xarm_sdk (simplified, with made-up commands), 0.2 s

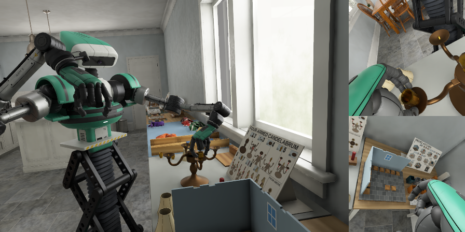R 436 -335 463, -1 0 -100, 98 18 -1, 40, tips 15 9 117, 15 85 118, 6 43 74, -10 40 66, -22 39 59. L 505 153 198, -3 1 -100, 64 77 -1, 34, tips 16 -23 124, 23 -72 125, 6 -71 125, -10 -42 57, -22 -40 52. Base. Camera 957 -727 538, -54 83 -16, 84 54 -8
right.set_servo_cartesian([435.9, -334.8, 463.2, -179.7, -0.2, 100.3])
right.set_gripper_position(358)
right.move_thumb(15.0, 8.6, 116.8)
right.move_index(15.2, 85.0, 117.8)
right.move_middle(6.4, 43.1, 73.8)
right.move_ring(-9.8, 39.9, 66.1)
right.move_little(-21.7, 39.0, 59.2)
left.set_servo_cartesian([505.2, 153.2, 198.3, -179.2, -1.6, 140.0])
left.set_gripper_position(299)
left.move_thumb(15.7, -22.8, 124.0)
left.move_index(23.0, -71.8, 125.2)
left.move_middle(6.3, -71.3, 125.2)
left.move_ring(-9.9, -42.0, 57.1)
left.move_little(-21.6, -40.2, 52.3)
base.move(0.0, 0.0, 0.0)

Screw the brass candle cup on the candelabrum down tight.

right.set_servo_cartesian([435.6, -334.8, 463.2, -179.7, -0.2, 100.3])
right.set_gripper_position(359)
right.move_thumb(14.9, 8.5, 116.8)
right.move_index(15.2, 84.5, 117.8)
right.move_middle(6.4, 43.6, 73.4)
right.move_ring(-9.8, 40.2, 65.9)
right.move_little(-21.4, 39.0, 58.9)
left.set_servo_cartesian([505.4, 153.0, 197.9, -178.8, -1.3, 140.5])
left.set_gripper_position(315)
left.move_thumb(14.7, -21.6, 124.0)
left.move_index(24.0, -71.8, 125.2)
left.move_middle(6.3, -72.4, 125.2)
left.move_ring(-9.9, -41.0, 61.1)
left.move_little(-21.7, -39.1, 56.3)
base.move(0.1, -0.1, 0.0)
